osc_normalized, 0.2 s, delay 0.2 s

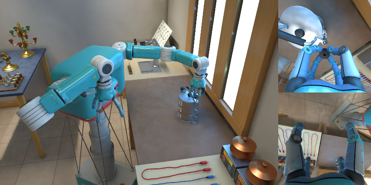R 315 -300 1161, 0 0 -100, 0 100 0, 126, tips 0 -73 123, 72 0 123, 0 72 123, -72 0 123. L 587 216 993, 0 0 -100, 87 50 0, 21, tips 0 17 122, 17 0 122, 0 -17 123, -17 0 122. Base. Camera 798 -953 1761, -38 75 -54, 90 43 -3

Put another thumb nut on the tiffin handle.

[0.000, 0.000, 0.000, 0.000, 0.000, 0.000, -1.00, 0.000, 0.000, 0.000, 0.000, 0.000, 0.000, 0.000, 0.000, 0.000, 0.000, 0.000, 0.000, 0.001, 0.014, -0.050, 0.000, 0.000, 0.000, 0.91, 0.000, 0.000, 0.000, 0.000, 0.000, 0.000, 0.000, 0.000, 0.000, 0.000, 0.000, 0.000, 0.000, 0.000, 0.000]
